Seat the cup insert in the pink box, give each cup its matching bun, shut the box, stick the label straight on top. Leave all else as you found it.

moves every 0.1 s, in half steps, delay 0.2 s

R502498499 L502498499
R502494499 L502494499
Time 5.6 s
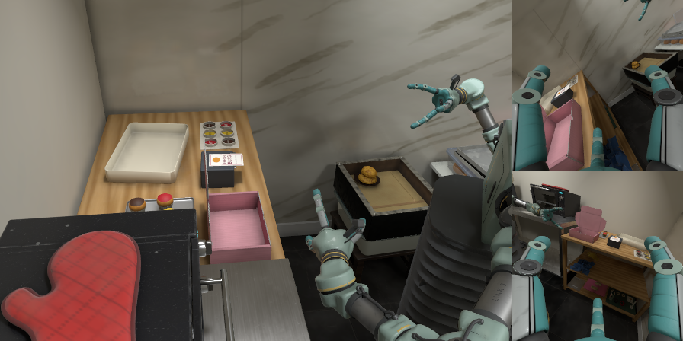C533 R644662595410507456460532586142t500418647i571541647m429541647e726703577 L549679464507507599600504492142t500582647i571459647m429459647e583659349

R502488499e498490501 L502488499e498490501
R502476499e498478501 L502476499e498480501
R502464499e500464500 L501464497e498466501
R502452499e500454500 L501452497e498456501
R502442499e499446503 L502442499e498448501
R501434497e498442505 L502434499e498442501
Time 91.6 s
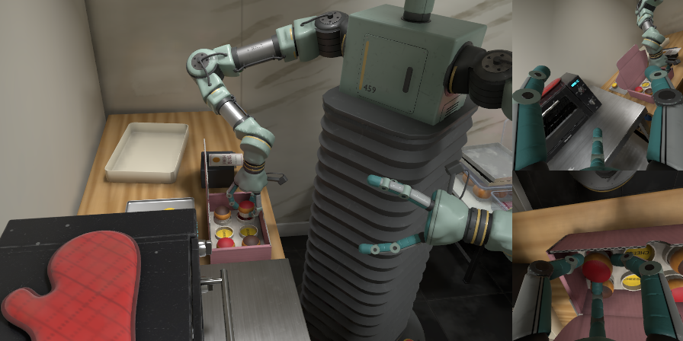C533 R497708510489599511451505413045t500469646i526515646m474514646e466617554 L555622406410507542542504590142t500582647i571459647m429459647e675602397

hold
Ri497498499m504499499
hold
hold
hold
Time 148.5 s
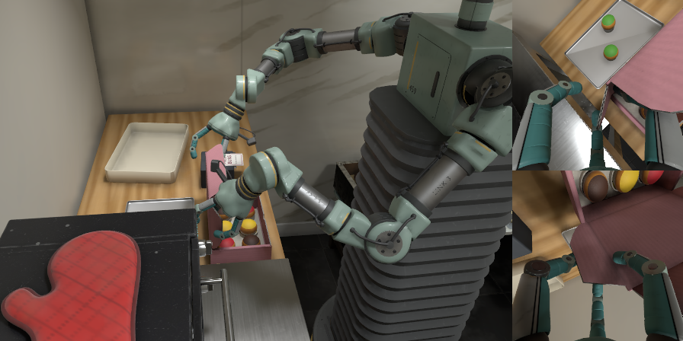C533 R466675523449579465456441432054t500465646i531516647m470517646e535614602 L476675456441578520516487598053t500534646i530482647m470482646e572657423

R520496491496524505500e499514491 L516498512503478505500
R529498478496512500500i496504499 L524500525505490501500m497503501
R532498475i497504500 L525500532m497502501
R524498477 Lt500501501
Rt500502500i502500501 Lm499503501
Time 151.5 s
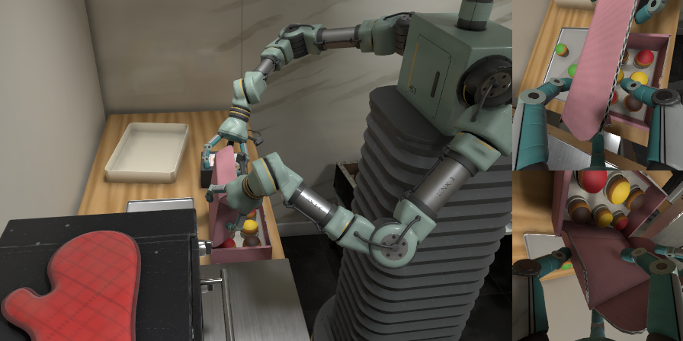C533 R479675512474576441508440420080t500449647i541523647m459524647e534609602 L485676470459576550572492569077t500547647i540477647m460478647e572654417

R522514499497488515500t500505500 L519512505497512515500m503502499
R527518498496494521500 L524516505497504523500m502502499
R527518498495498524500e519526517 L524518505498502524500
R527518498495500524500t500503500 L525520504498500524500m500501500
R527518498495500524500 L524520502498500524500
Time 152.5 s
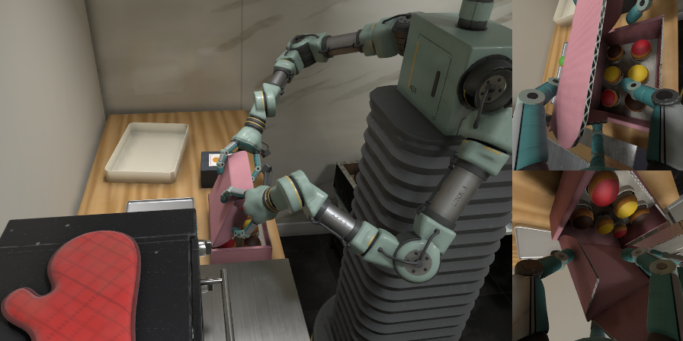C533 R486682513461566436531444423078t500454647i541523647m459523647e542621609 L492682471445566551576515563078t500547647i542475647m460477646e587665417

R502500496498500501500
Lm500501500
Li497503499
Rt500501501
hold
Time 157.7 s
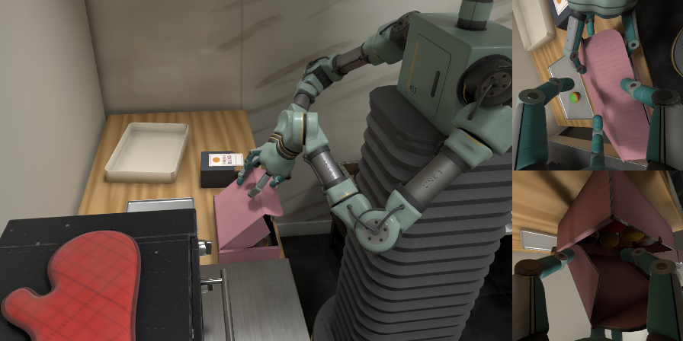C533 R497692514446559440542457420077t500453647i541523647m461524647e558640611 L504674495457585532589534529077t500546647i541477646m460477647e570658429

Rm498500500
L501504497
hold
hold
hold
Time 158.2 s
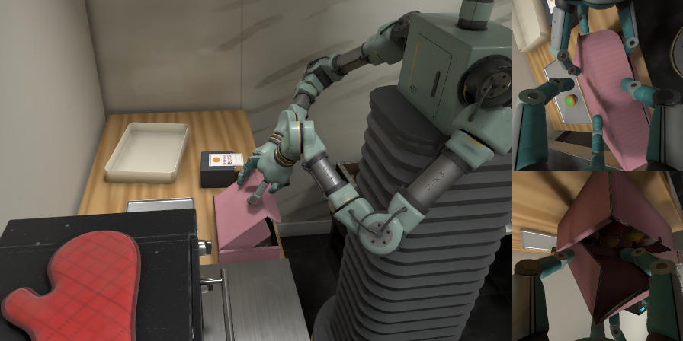C533 R497692514446559440542457420077t500453647i541523647m460523646e558640611 L504678495458585533590533528078t500547647i541477646m460477647e571659429

R512488509507502505500
R522480522513502511500
R527472535520504514500 L502498499
R522472543521506513500
R513474546523508512500
R505476548523508512500
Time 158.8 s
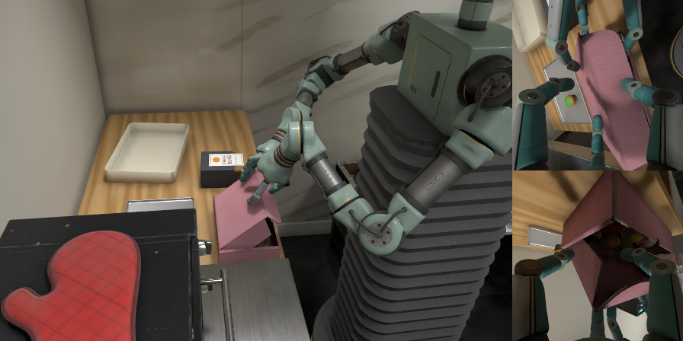C533 R500689518442560445543466417077t500453647i541523647m460523646e560639614 L504678495458585533590533528078t500547647i541477646m460477647e571659429

R499478547525508511500
R496480544524508509500
R492480542523506508500
R485478534519500505500
R468464516514490504500
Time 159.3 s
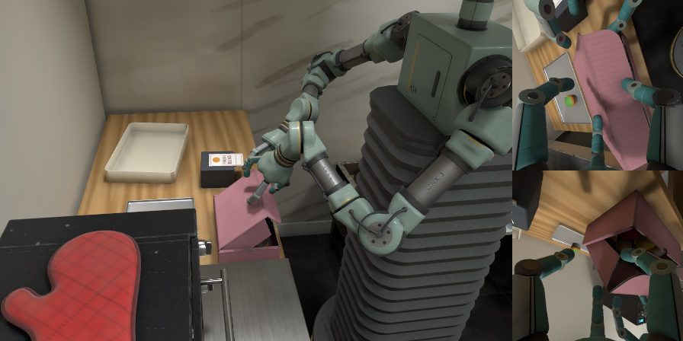C533 R500685528435564459540484410077t500453647i541523647m460523646e561636618 L504678495458585533590533528078t500547647i541477646m460477647e571659429

R445450497512478500500e450436501
R423438471511466498500
R408432449510458497500
R399438429511454496500
R396450417513454495500
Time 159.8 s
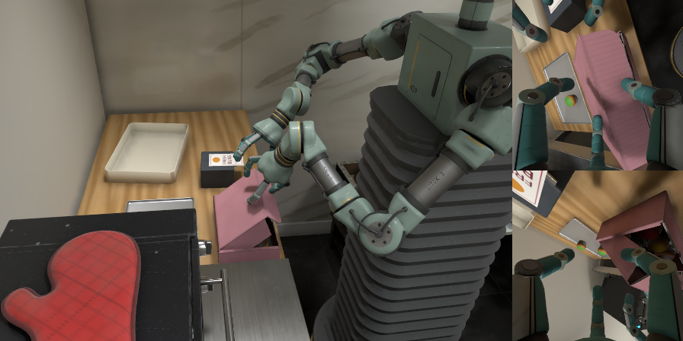C533 R490677529439567458552493415077t500453647i541523647m460523646e551624617 L504678495458585533590534528078t500547647i541477646m460477647e571659429

R399476406516454495500 Lt500499500
R407502399519456496500
R417528396523460496500
R425548395527464498500
R435566396530468499500
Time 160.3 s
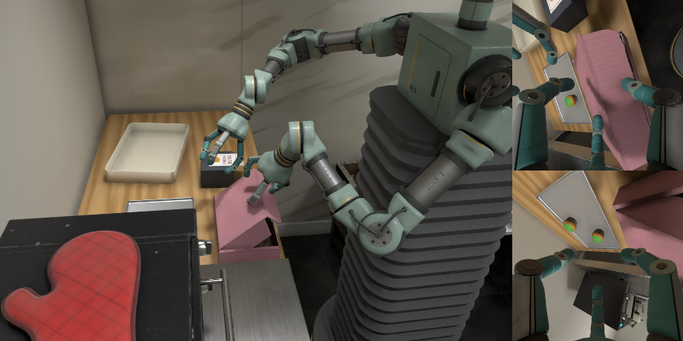C533 R469672511457574448576498435077t500453647i541523647m460523646e531612596 L504678495458585533590533528078t500548647i541477646m460477647e571659429

R446578402533470502500
R465582419532474503500
R486578441527478503500
R507566468518486503500
R519552489 Lt500498500
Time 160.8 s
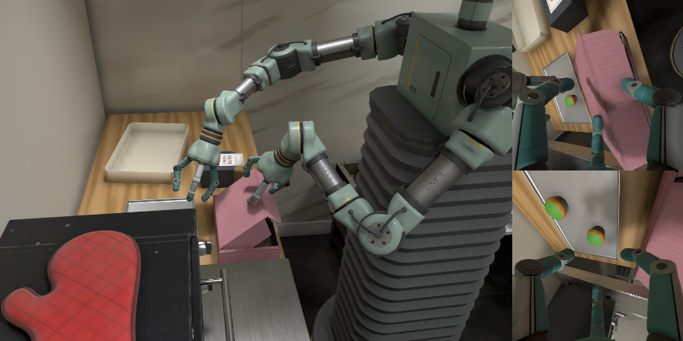C533 R457687491469585457589510455077t500453647i541523647m460523646e524617562 L504678495458585533590533528078t500548647i541477646m460477647e571659429

R523542500
R525536504
R518524503
hold
hold
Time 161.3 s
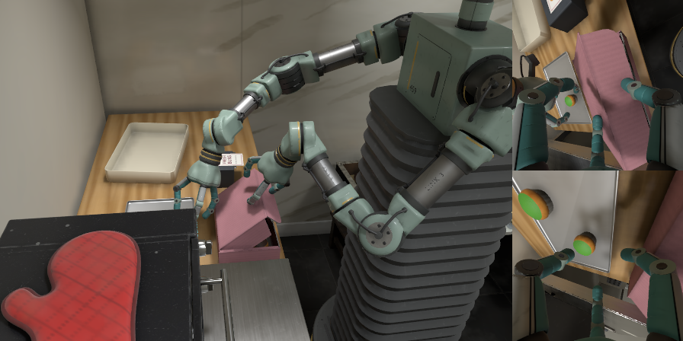C533 R460698489470587460591513460077t500453647i541523647m460523646e526622559 L504678495458585533590534528078t500547647i541477646m460477647e572659429

hold
Ri501501500
hold
Ri501502500 L502500499500500504500
R504498500 L504506500501498509500
L504510500500498512500
L507512500501496513500
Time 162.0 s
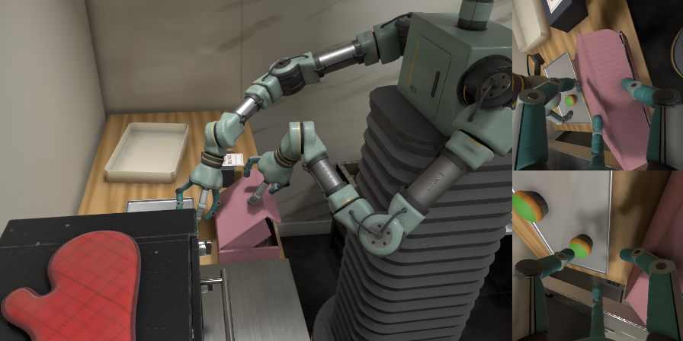C533 R461699489470587460591513460076t500453647i540522647m460523646e526623559 L504678495457584533589535528078t500547647i541477646m460477647e572660429

Ri502503500 L507512500502496515500
L507514500502496515500m499500500
L504514500502496515500
R504498500 L502516499504496514500
Ri503504500 L501516497506496515500t500499501
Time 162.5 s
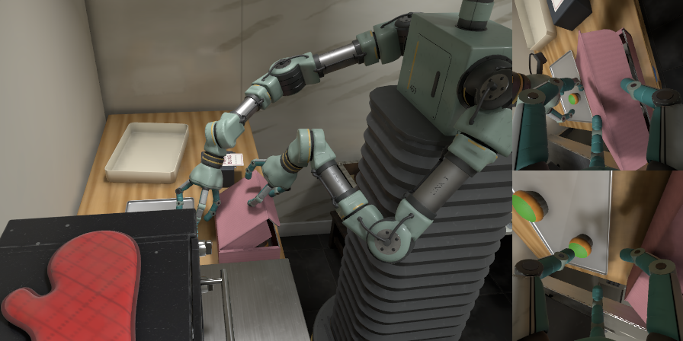C533 R461699489470587460591513460076t500453647i540522647m460523646e526623559 L504681494448579533585543531077t500547646i541477646m460476647e578664429

L498516497508494514500m498501500
L497516495508494514500m498502500
L497516495509494511500
L495514496508496509500t500498500
Ri503505500 Lm497502500
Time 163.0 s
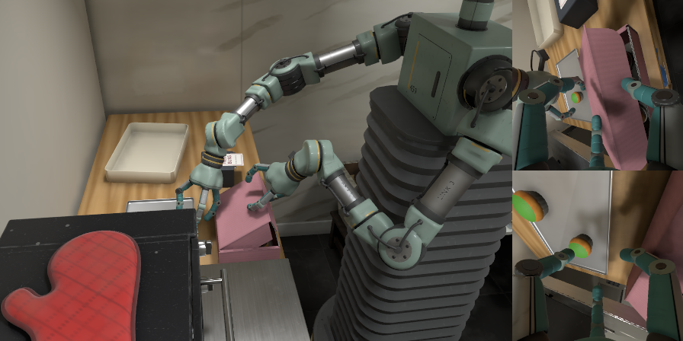C533 R461699489470587460591513460076t500453647i540522647m460523646e526623559 L504684494441573535580549535078t500548647i541477646m461475646e585667427

Lm496503500
Ri504505499 Lt500496499
L500502500
hold
Ri504506500 Lt500498500i502499501m493502501
L501506502498498501500i502499500
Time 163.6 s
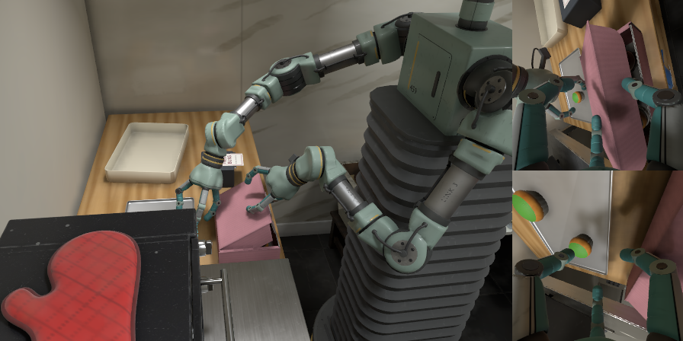C533 R461699489470587460591513460077t500453647i540523646m460523646e526623559 L504685493439571536579550537078t500548646i541476646m461475646e586668426

L503510501495496503500m492503501
Ri504506500 L504514502495496503500
Ri504506500 L504516502495496503500m493503500
L504516502496496500500
L504516502496496500500m493504500
Ri504506500 L504516502497496499500m492504500
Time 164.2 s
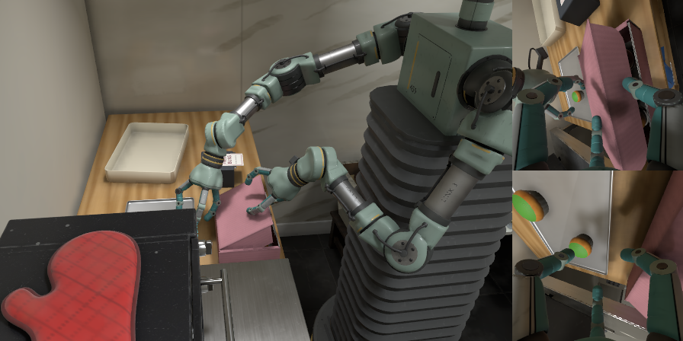C533 R460699489470587460591513460077t500453647i540523646m460523646e526623559 L504687494437571533577552536082t500550647i542475646m459475647e588669428

L504518502500496496500
L503518501502498492500t500495500
L503518498504500491500m491505500
L504516495505508488500
L508514493502516487500i494503500m504506500
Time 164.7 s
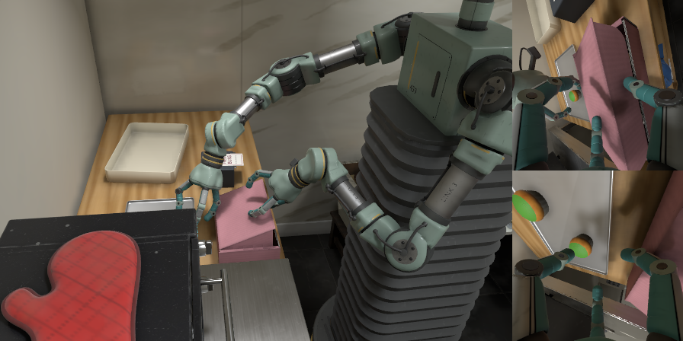C533 R460699489470587460591513460077t500453647i540523647m460523646e526623559 L505689494438573530578551536084t500551647i542475646m458474646e588670429

L509512492502524487500t500494499i492505499m508506499
L510510494502526487500t500494499i491505499m509506499
L511510496504528486500t500494499i493504499m508507499
Ri504505500 L512510497501528486500t500494500i495503500m506508500
L515510498498526489500i498501500m504507500
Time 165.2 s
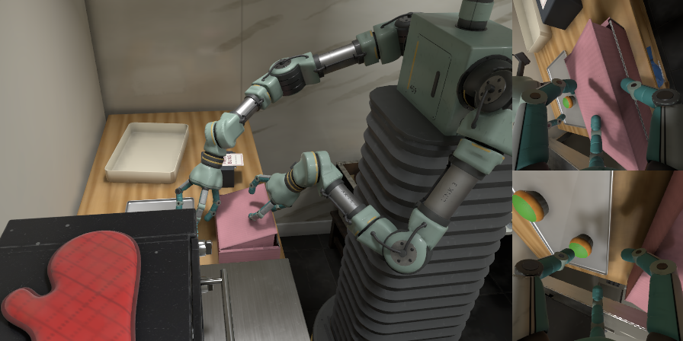C533 R460699489470587460591513460078t500453647i541524647m460523646e526623559 L506692493448577538586545525070t500545646i535480646m464475645e585666423

L513512499494524494500
Ri502503500 L513514499491522496500m501506501
Ri501501500 L512514500490522499500m500505501
L512514500488520500500t500503500i504498501m495502501
Ri500501500 L512514500488520500500t500507500i509495501m490499501
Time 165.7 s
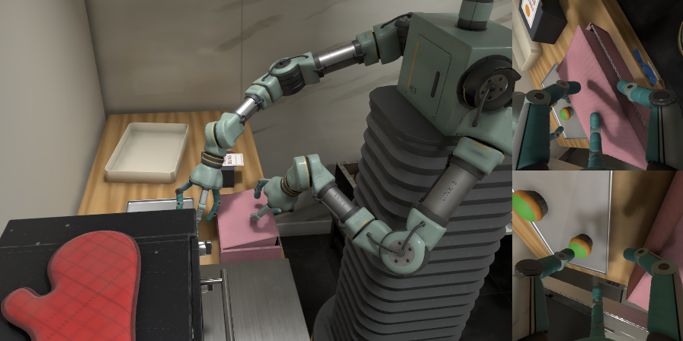C533 R461699489470587460591513460080t500453647i543526647m460523646e526623559 L508694492459581543591542508062t500541646i532482646m469477646e581662419

Ri499500500 L512514500488520500500t500508500i510495501m488498501
Ri499499500 L511512498488520500500i507496500m487498500
L509514495488518503500m487498501
Ri500499500 L509516495488516503500m487499500
Ri500499500 L508516493489514502500i501499500m488501501
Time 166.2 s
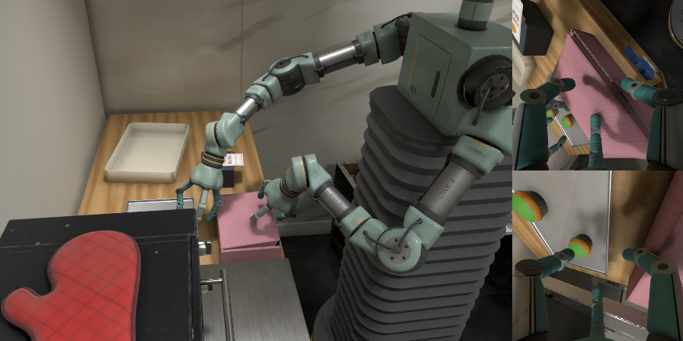C533 R461699489470587460591513460078t500453647i542525647m460523646e526623559 L510696493464584541590543492078t500548646i541477647m463474646e579661418

L506516494489512502500
Ri499499500 L506516494489512502500m491503500
L507516496489510502500m492504500
L505516497490510503500
L507516496490510503500m495504500
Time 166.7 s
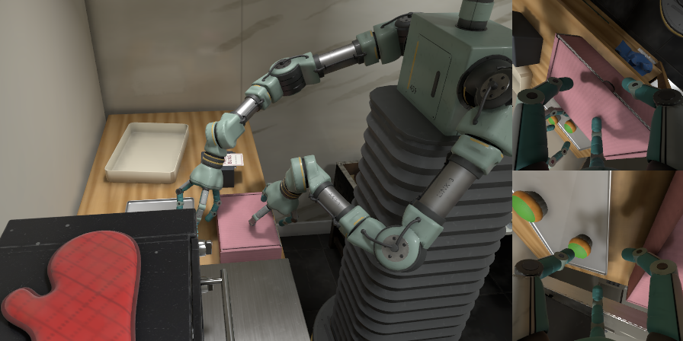C533 R461699489470587460590513459078t500453647i541524647m460523646e526623559 L511700492466586538587544479084t500549646i542476647m455473646e578660418

L507520496489512502500m495505501
L507522496489512502500m496505501
hold
L500498500502498499500m497506501
Lm497507502
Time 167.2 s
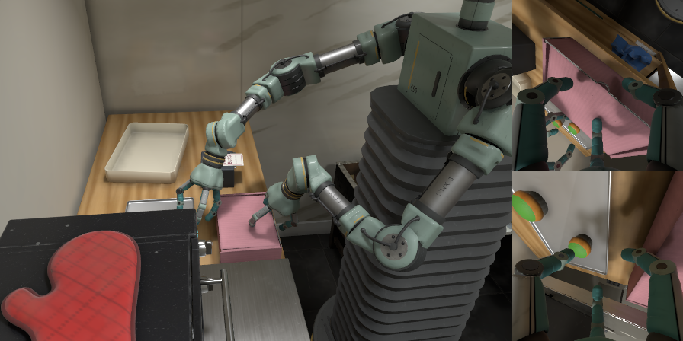C533 R461699489470587460590513459078t500453647i541524647m460523646e526623559 L512701491464587534583546469084t500549646i542476647m455473646e578660418

hold
Lm498506501
L504502500501500497500
Lm499504500
R503494501t500503500i497498500m503498500 L503500498t500497500i497502500m501503500
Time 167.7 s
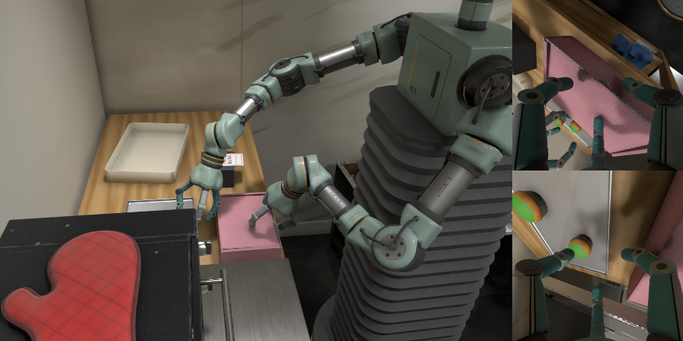C533 R461699489470587460590513459078t500453647i541524647m460523646e526623559 L511700491464587534584546471083t500549646i542476647m455476647e578660418

R497476499t500512500i490494500m510494500 L503480498t500488500i490506500m510505499
R490456499t500512500i490494500m510494500 L503456498i490506500m511504499
R487444498501500502500t500512500i489494500m510494500 L498424497500498500500t500488500i490506500m511504499
R490448503503500505500t500512500i489493500m510494500 L493402492499498505500t500490500i490505500m511505500
R504460514508498514500t500512500i489493500m510494500 L477394476494496510500t500495500i496502500m509505500
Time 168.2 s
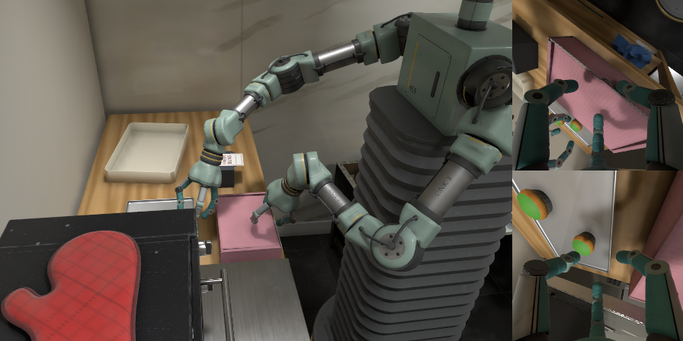C533 R459694489469587460590513459055t500465647i532518647m469518647e525620560 L512695491464587534584546471061t500537646i533481647m465480646e576658417

R517470529515498521500t500504499i495497498m505497499 L462394458493494516500t500496500i496503500m504502500
R530476547520496530500t500513495i483490492m517491493 L444400440491490521500m504502500
R541476559523496535500t500501500i498499500m502499500 L433408428489488525500t500494498i492505497m506503498
R547476570524494537500t500512496i486492494m513492494 L430412423492484526500t500499500i499500500m502501500
R551476577525496539500t500497502i505503503m495502503 L426414420493482525500
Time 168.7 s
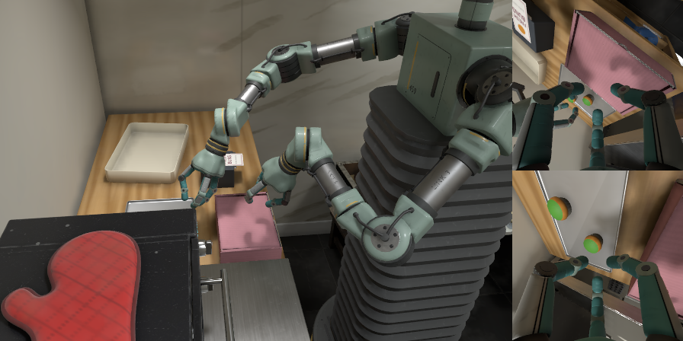C533 R461688495457585469588531463021t500480644i515509643m485509643e524614570 L503674482453584528580554473044t500529646i526485646m473485646e568648411

R552476581523496540500t500506498i493496497m507496497 L430414423497484523500
R551476584523496540500t500494503i507504504m493504504 L433414428498486520500
R552478590523496540500 L446426439499490514500
R552480594526496541500 L460438454
R556486604526496541500 L477460472
